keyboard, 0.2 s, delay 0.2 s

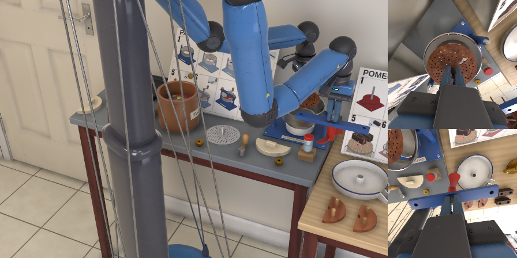R 401 878 1349, 0 100 -1, 90 0 -43, 9. L 346 920 1564, 1 100 0, 19 0 -98, 11. Base. Camera 1087, -2 56 83, 100 3 0

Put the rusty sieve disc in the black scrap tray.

R> x9 L> a39 r11 w15 q3 x11
